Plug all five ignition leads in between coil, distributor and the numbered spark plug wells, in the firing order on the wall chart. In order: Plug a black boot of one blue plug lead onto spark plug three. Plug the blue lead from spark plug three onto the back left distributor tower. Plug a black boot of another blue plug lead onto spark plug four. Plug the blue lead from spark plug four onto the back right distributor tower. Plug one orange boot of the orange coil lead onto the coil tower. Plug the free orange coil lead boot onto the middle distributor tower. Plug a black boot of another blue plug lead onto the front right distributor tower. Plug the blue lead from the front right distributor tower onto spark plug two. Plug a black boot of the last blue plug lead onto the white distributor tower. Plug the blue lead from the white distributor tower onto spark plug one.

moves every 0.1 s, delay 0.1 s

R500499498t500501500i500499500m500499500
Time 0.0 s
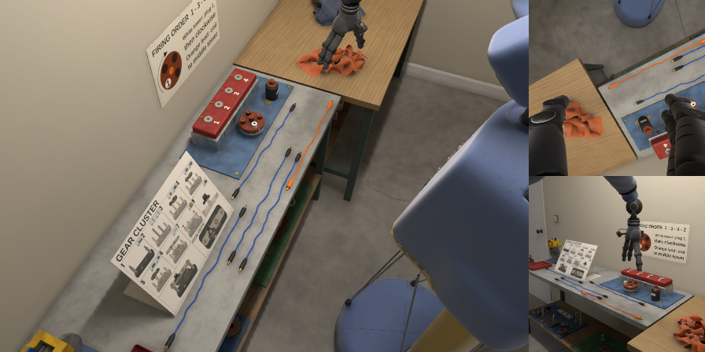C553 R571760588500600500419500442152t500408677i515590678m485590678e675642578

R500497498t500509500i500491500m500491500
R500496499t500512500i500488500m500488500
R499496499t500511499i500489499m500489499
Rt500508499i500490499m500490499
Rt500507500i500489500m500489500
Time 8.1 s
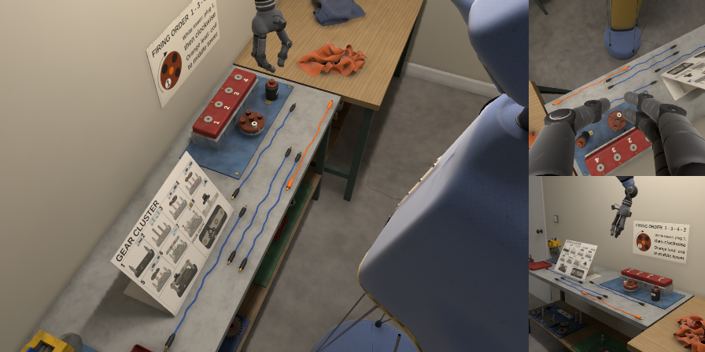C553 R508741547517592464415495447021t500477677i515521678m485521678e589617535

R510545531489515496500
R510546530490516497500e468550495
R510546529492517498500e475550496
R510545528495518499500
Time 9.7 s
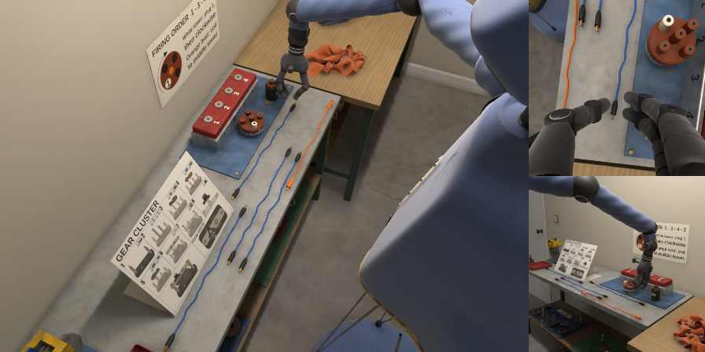C553 R526813589494599485407500538021t500477677i515521678m485521678e609675543

R503516507515508494500
R502509503510505496500
R501502501
R500498499502501499500
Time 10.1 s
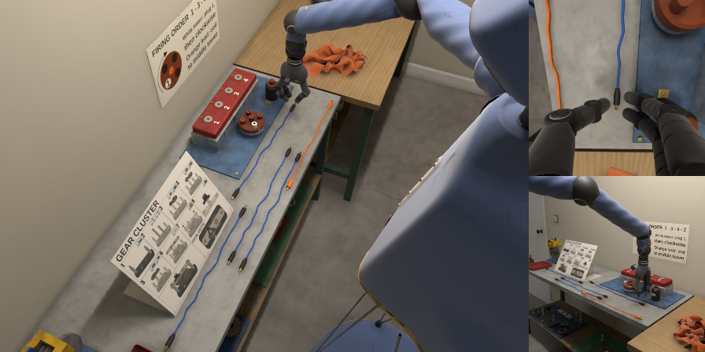C553 R527819592499600499411500546021t500477677i515521678m485521678e609677543

hold
R499498498
hold
hold
R500502498
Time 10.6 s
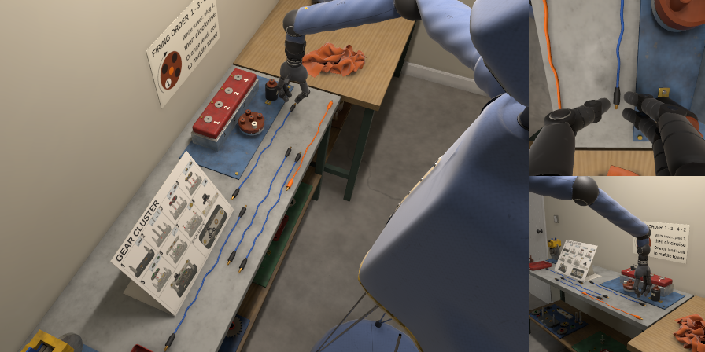C553 R527819592500600500411500546021t500477677i515521678m485521678e609677542

R499507498e489507496
R499514498
R498518498
R499520498
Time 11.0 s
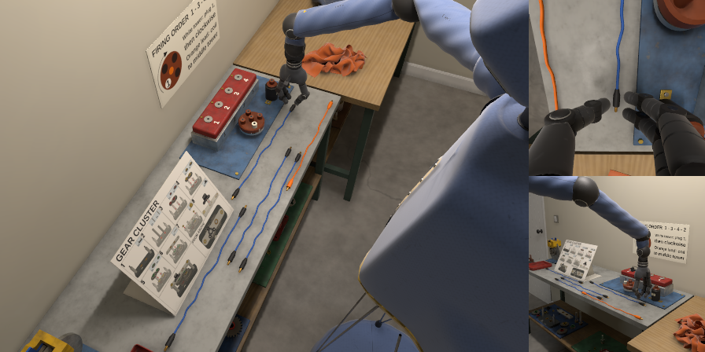C553 R527824592500600499411500546021t500477677i515521678m485521678e606681541

R499518498
R500515498501499500500
R500511498
R501507498
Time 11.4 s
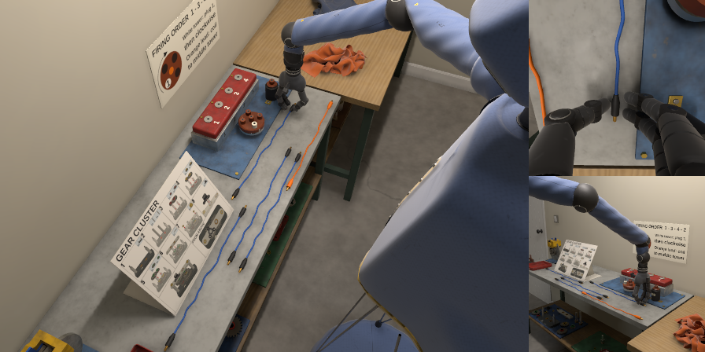C553 R526831591500600500411500545021t500477677i515521678m485521678e603686539

R501503498
R501502499
Rt500504500i500496500m500496500
Rt500505500i500495500m500495500
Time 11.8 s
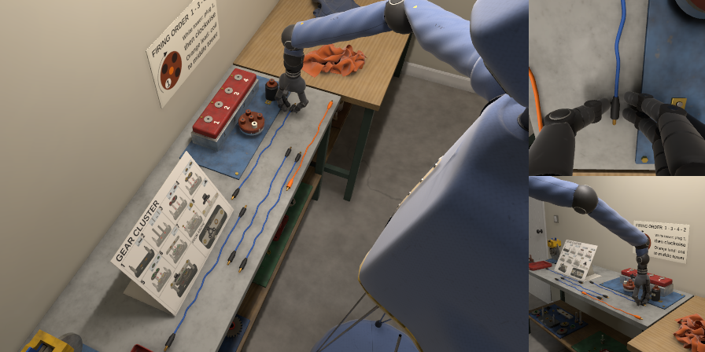C553 R526833591500600500411500545021t500477676i515520678m485520678e602686539

hold
Rt500505500i500495500m500495500
Rt500502500i500495500m500495500
R500502498t500499500i500495500m500499500
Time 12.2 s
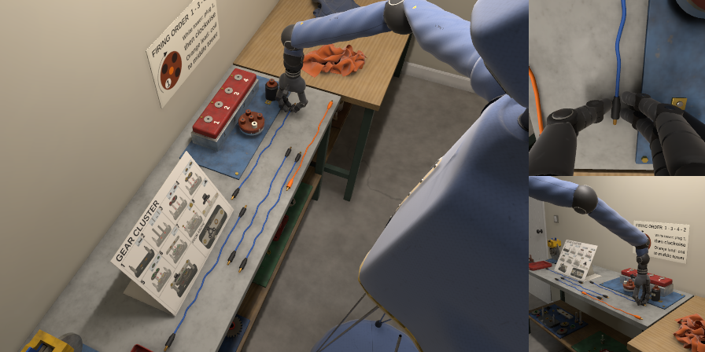C553 R526833591500600500411500545012t500481677i515515678m485516678e602686539

Rt500499500i500495500m500501500
Ri500495500
Rt500510497i500495498m500493498
Rt500519492i500489494m500485494
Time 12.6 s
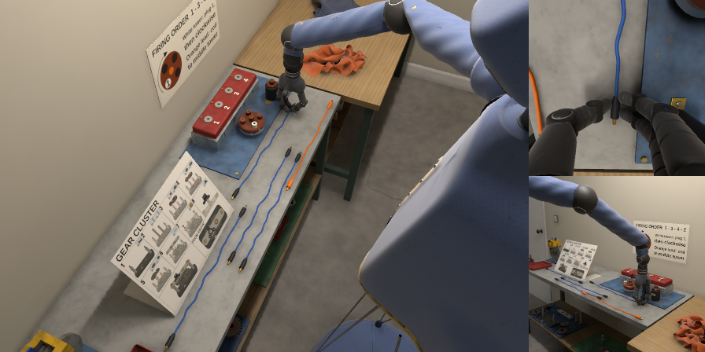C553 R526833592500600500411500545011t500480677i515511678m485516678e602686539

Rt500527487i500483491m500479491
Rt500525488i500482491
hold
hold
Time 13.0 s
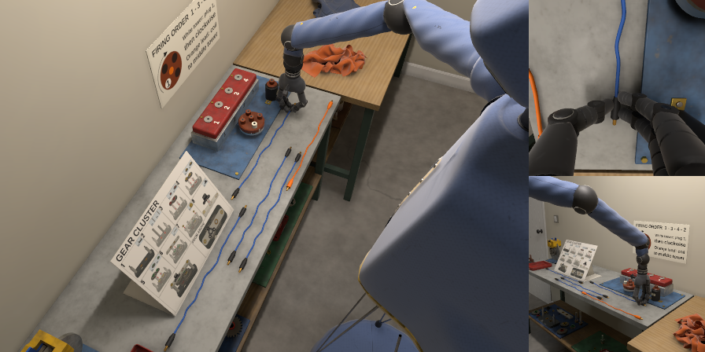C553 R526833591500600500411500545006t500483675i515510677m485513677e602686539

hold
hold
R501498498
R501494498
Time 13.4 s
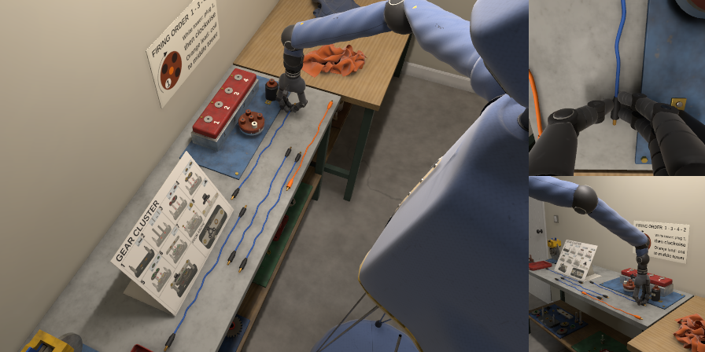C553 R526833591500600500411500545006t500483675i515510677m485514677e603686539

R501485499499502501500
R500475499498503503500
R498466499496506507500e518486508
R497460500493509510500e524485509
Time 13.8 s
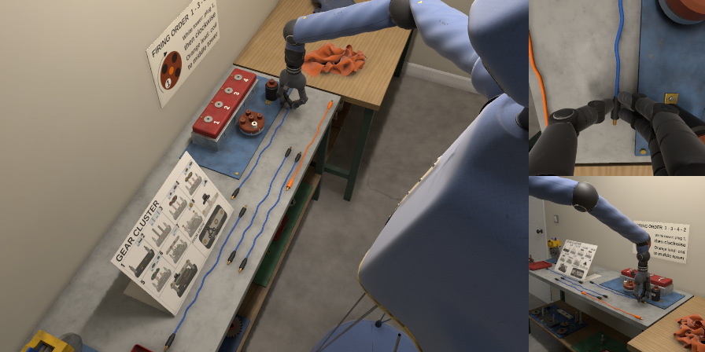C553 R526825591495600498413497549006t500483675i515510677m485514678e609681542

R495454502490512514500
R494453501488514517500
R493451502487514518500
R492451502486514519500
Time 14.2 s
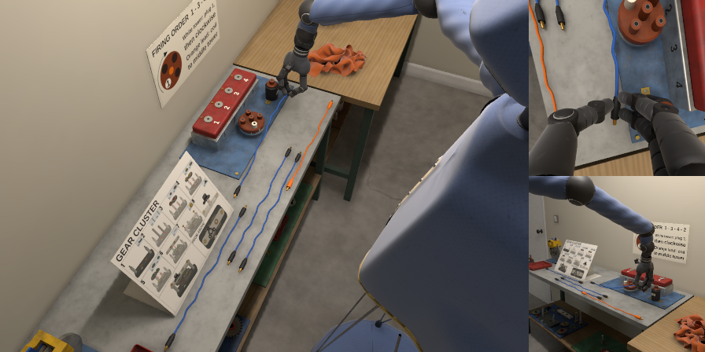C553 R523808592476596487423489563006t500483675i515510677m485514678e623677545

R490450502486514520500e541502501
R490451502487514520500
R486451501488513520500
R484455500488513521500
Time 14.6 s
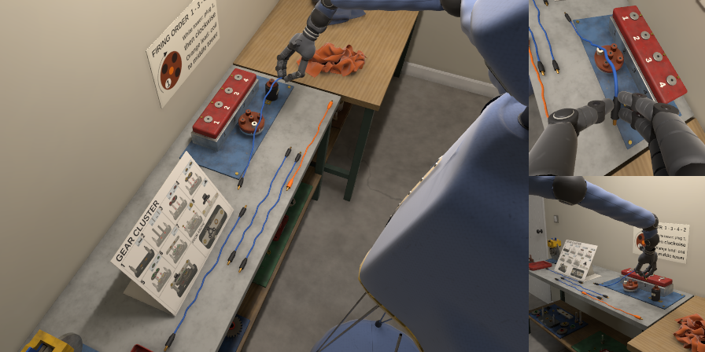C553 R517785593446581478443484581006t500483675i515510677m485514678e646677545

R477461501488513521500
R472470501489513521500
R464483499490513522500
R460497499491514522500e503546486
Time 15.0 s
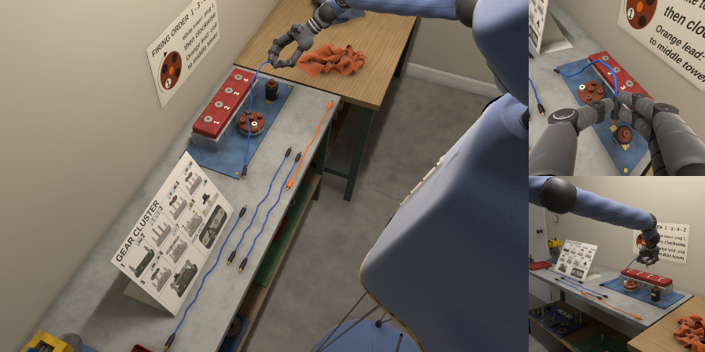C553 R505772594422558479464484592006t500483675i515510677m485514678e656688542

R458511498492515521500
R458520497493515521500
R459528495494516521500
R460531496495517521500
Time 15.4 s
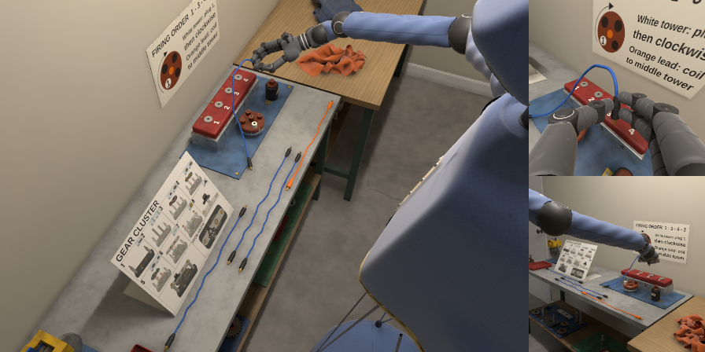C553 R487779594406533492487488598006t500483675i515510677m485514678e652710534

R461533496495518520500
R462534495496518519500
R465532494497517517500e457561459
R471527495497515514500e458549462
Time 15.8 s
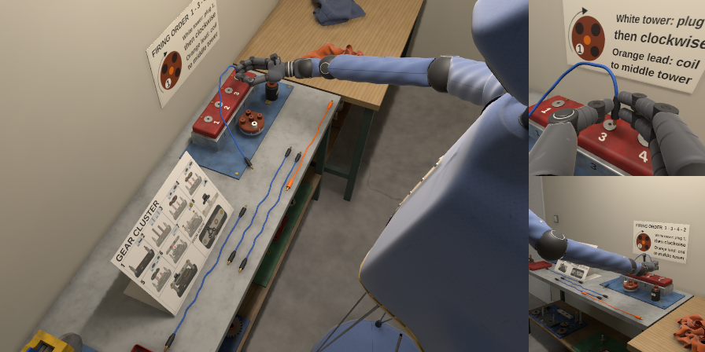C553 R472791594401508512512494599006t500483675i515510677m485514678e639736520

R479519496498512510500e464536470
R487512496499509507500
R494505498
R497502498
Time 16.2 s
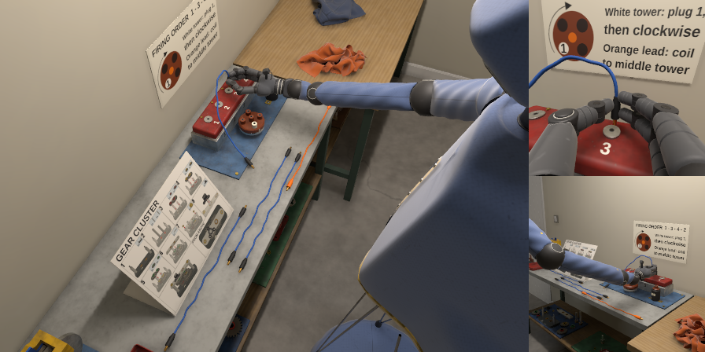C553 R466797594403498524524498597006t500483675i515510677m485514678e630746511

hold
R499499497500501500500
R500498498
R500498498
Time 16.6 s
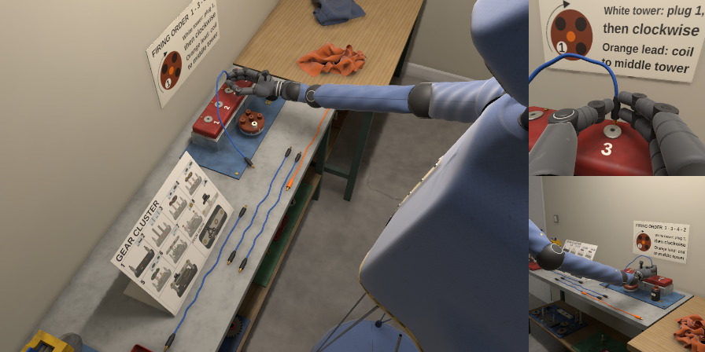C553 R466797594403498525525498597006t500483675i515510677m485514678e629746511

hold
hold
R500501498
R500505497499499500500
R499507497
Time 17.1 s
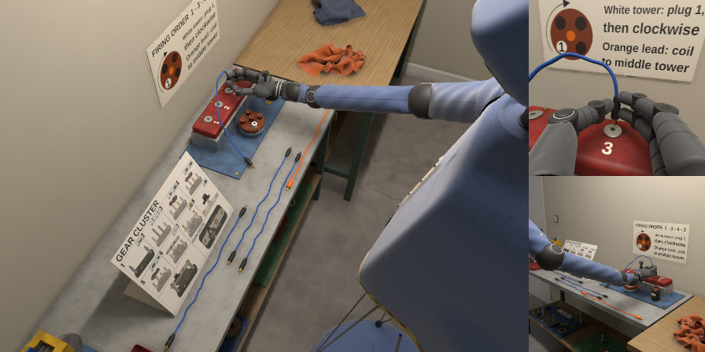C553 R466798593403499524524499597006t500483675i515510677m485514678e629747510

R499506497
R499504497
R501502498
hold
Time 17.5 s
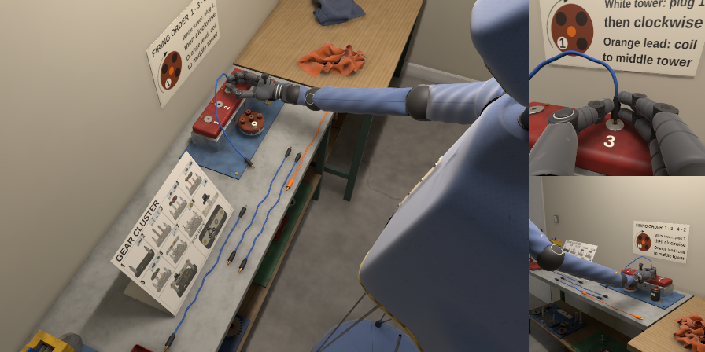C553 R466801593403499524524499597006t500484675i515510677m485514678e627747509

hold
hold
R500503499
R500506499
R500508498
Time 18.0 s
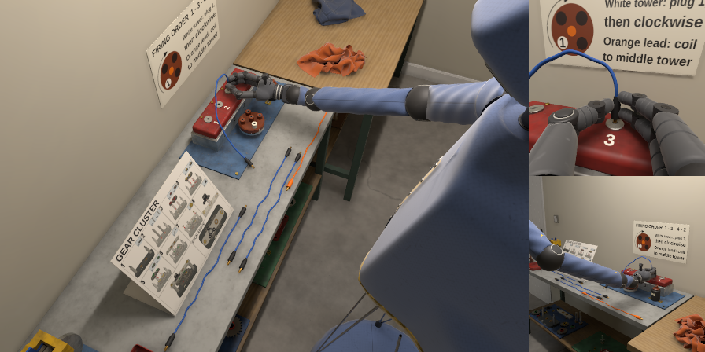C553 R465802593403498524524499597006t500484675i515510677m485514678e626748509

R500508498
R500510498
R500512498
hold
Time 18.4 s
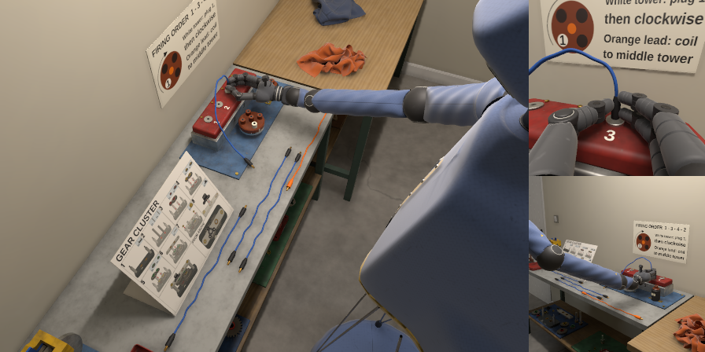C553 R465804593403498524524499597006t500484675i515511677m485514678e624749508

hold
R500502498
R500497498
R500496498
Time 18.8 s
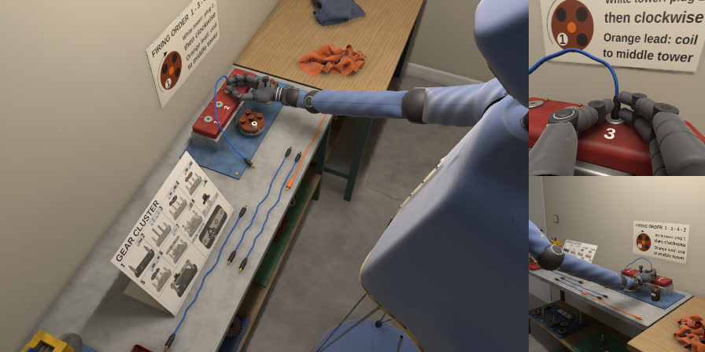C553 R465804593403498524524499597006t500484675i515511677m485514678e624749508

hold
hold
Rt500523489
R500498498t500516492i500489494m500487494
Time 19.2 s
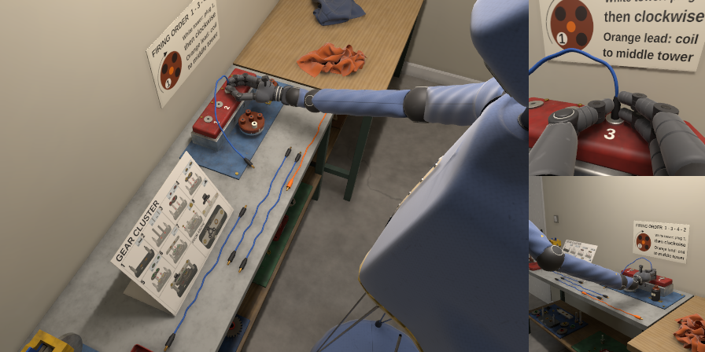C553 R465804593403499524524499597006t500484675i515511677m485514678e626748508

Rt500504498i500501498m500498498
Rt500495501i500509500m500506500
Rt500494501i500510501m500507500
Rt500493502i500509502m500507501
Rt500496501i500504501m500503501
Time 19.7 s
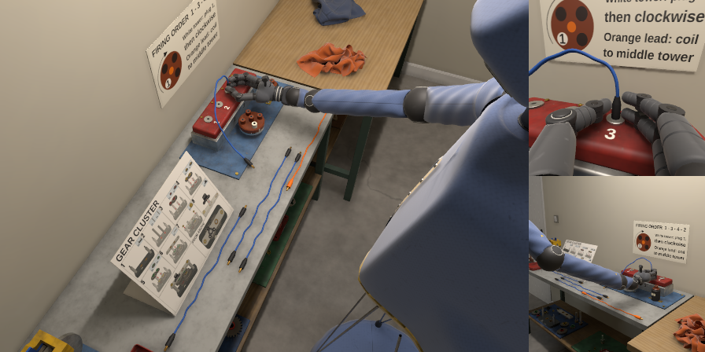C553 R466804593403499524524499597018t500479676i515519677m485520678e626748508

R502497498t500499500
R506495496
R511493493500501500500e514499502
R514492490500503499500
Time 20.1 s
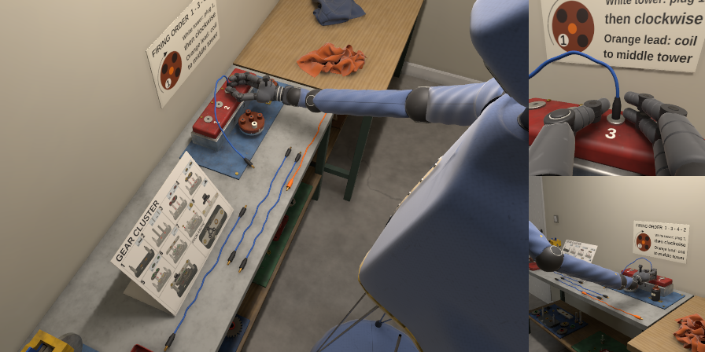C553 R468803592403499525525499597022t500477676i515521678m485522678e630748509

R514491482501507499500
R513490474501510498500
R509491466500513496500
R506493462499515494500e524515483
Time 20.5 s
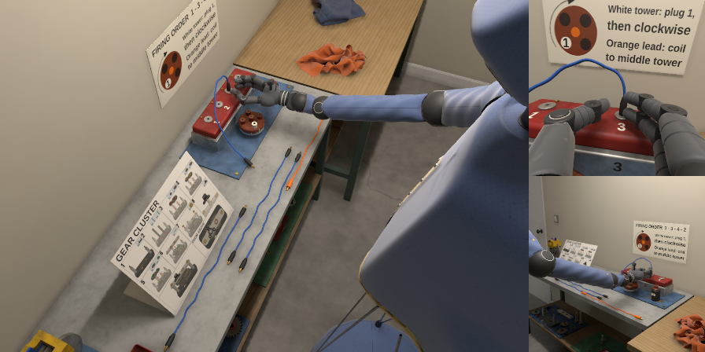C553 R473799583407503537537498593022t500477676i515521678m485521678e644752505

R503497458497516492500e517515483
R503500458495516490500e511513484
R502502458493514487500e505512485
R502505459492512485500e500511487
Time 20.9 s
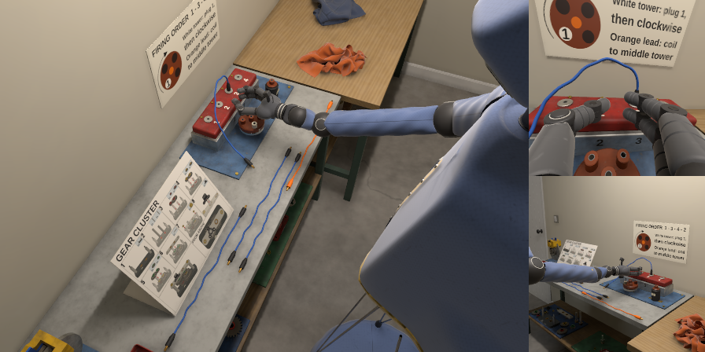C553 R475800567419519556556497583022t500477676i515521678m485521678e650758498

R502506460490511484500e495510489
R502507461488510484500e490508491
R502507461486509483500e486508492
R502509461485508483500e482510490
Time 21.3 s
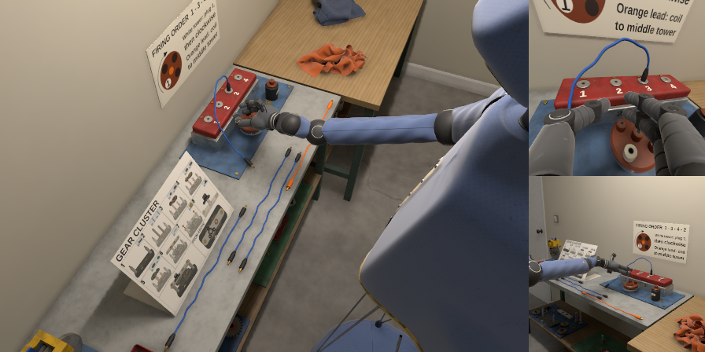C553 R477804551435546561566496575022t500477676i515521678m485521678e648761494

R503509461485507482500
R504508461484506482500
R505507461483504482500
R506507463483502483500e463534444
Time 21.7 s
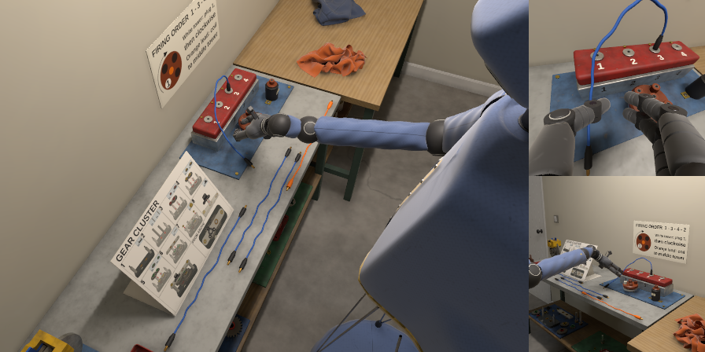C553 R480809535454572552571495570022t500477676i515521678m485521678e639769484

R506506468485499486500e460533438
R505505473487497488500e457530434
R505506476488497490500e453526431
R505505477489496491500
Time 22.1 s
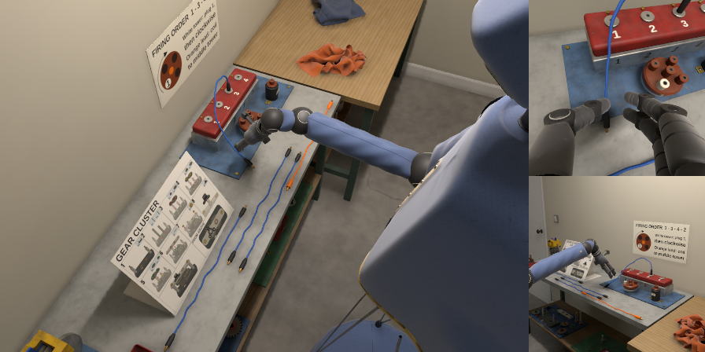C553 R483811524465586538569496573022t500477676i515521678m485521678e627779465

R505505476489495491500
R504504479491495492500
R502504484493495494500
R501503491496497496500
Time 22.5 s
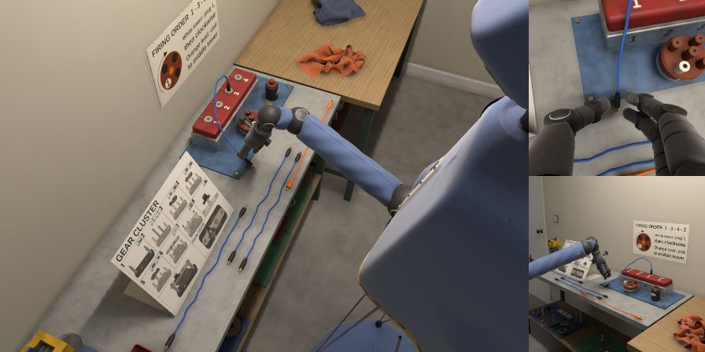C553 R486813516473593523563499577022t500477676i515521678m485521678e609785438

R500501495498499498500
hold
hold
hold
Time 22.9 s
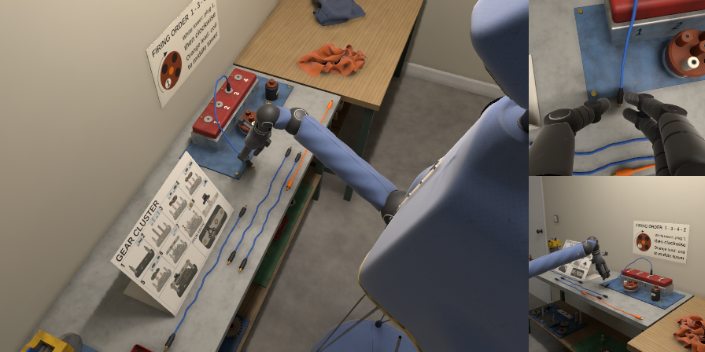C553 R486814514474595520562500579022t500477676i515521678m485521678e603785433

hold
hold
R499499499
hold
hold
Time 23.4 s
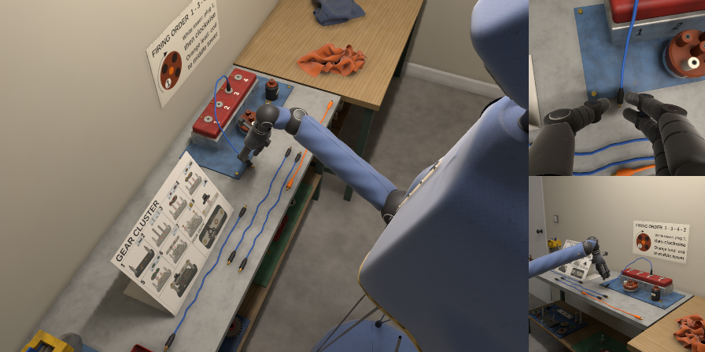C553 R485814514475595520562500579022t500477676i515521678m485521678e603785433

hold
R499503500
R499509502500500499500
R498517506499501499500
R497523508499501499500
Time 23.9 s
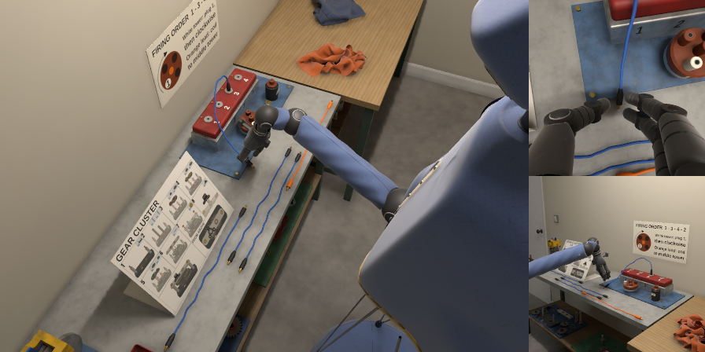C553 R485818516476595519562500578022t500477676i515521678m485521678e604785436

R497524508499501499500
R497522506
R496517503
R497513502500500500500
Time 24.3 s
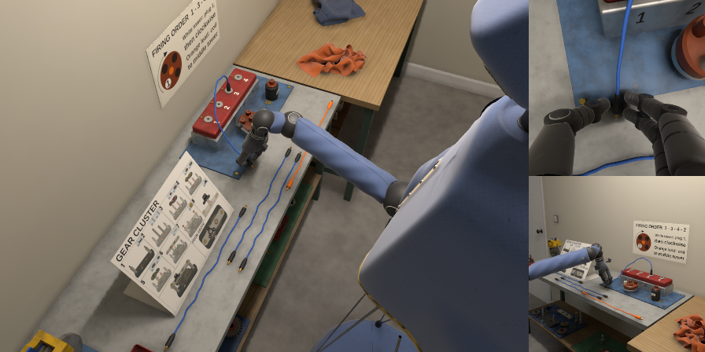C553 R483828519477596519563500578022t500477676i515521678m485521678e606784442

R498507501
R499504500
R500503499
R500503499
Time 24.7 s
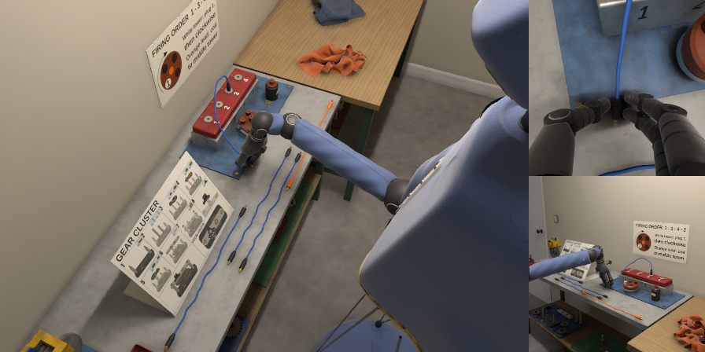C553 R483830519477596518563501578021t500478676i515521678m485521678e606783443

Rt500503501i500495500m500494500
hold
Rt500503501i500495500m500494500
Rt500504501i500495500m500497500
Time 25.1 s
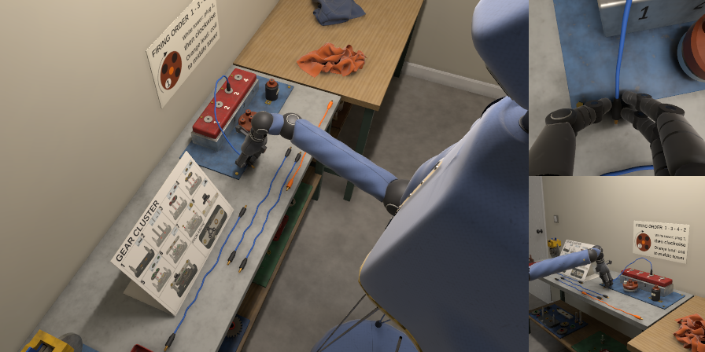C553 R483830519476596518563501578015t500480676i515517678m485517679e606783443

Rt500504500i500495500m500499499
Rt500505500i500495500
Rt500500499i500494500
Rt500505498i500496498m500495498
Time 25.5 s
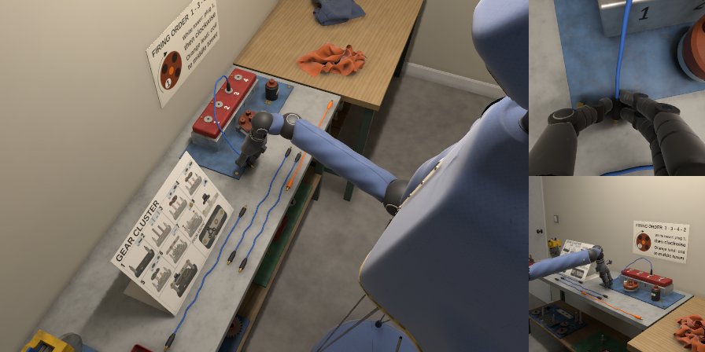C553 R482830519476596518563501578011t500481677i515513679m485517678e606783442

Rt500514494i500490495m500487495
Rt500524490i500484492m500481493
Rt500526488i500482491m500480492
hold
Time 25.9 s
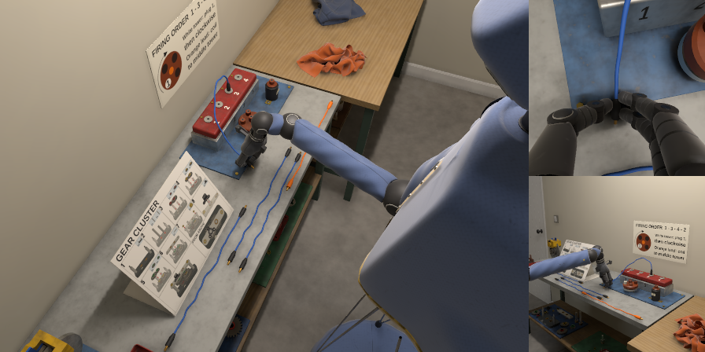C553 R482830519476595518563501578008t500483676i515511677m485515678e606783443

hold
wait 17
R501500499
R501496500
R501489501501499501500
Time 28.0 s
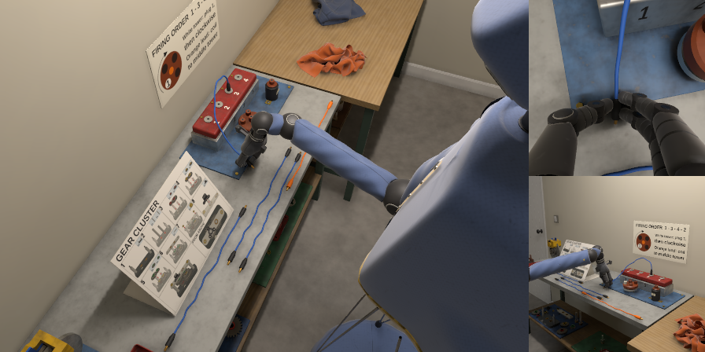C553 R482830519477596518563501578007t500483676i515511677m485515678e606783443

R501481503502497503500t500522490i500484493m500482493
R500477506503494507500t500517493i500488495m500486495e501500497
R500475511504491511500
R500475518505488516500t500519492i500487494m500485494
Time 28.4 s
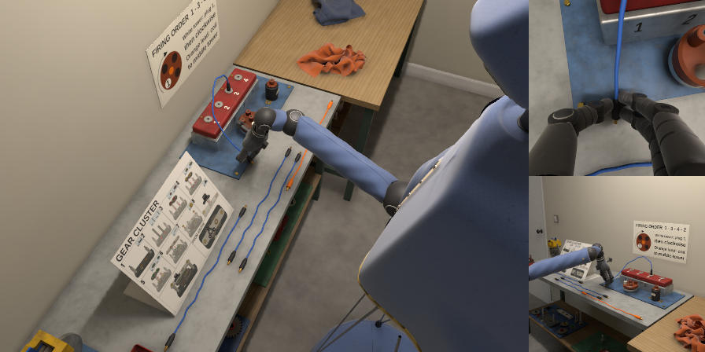C553 R482823522469593519558503581008t500483676i515511677m485515678e607784440

R500476523506485520500t500521491i500485493m500483493
R500478525506484522500t500519492i500487494m500485494e509502502
R499477526506484523500t500521491i500485493m500483493e509500511
R499477528506485523500t500523489i500483492m500481492
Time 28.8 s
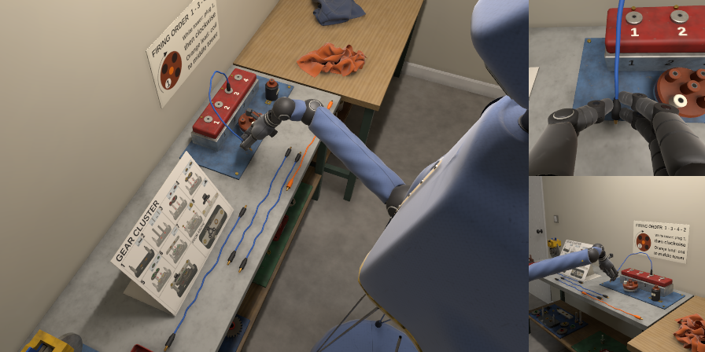C553 R482814530444581518541508591008t500483676i515511677m485515678e609785439

R498478529506485523500t500525488i500482491m500480491
R498482530505486523500
R497485531505488524500
R498490532505489524500
